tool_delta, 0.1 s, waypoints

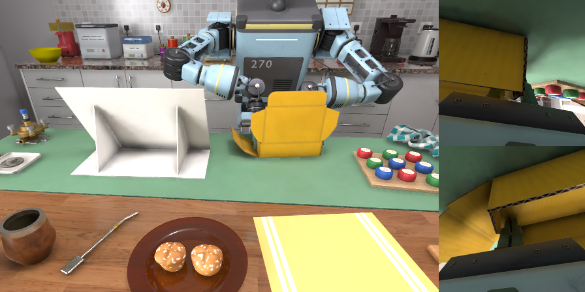R 136 419 848, 3 86 -51, 100 -2 1, 3. L 349 412 860, 4 70 -71, 100 -4 2, 31. Base. Camera 442, 0 44 90, 100 0 0

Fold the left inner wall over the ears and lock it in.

R501493505503500503501 L500510502496500501499 B500500499
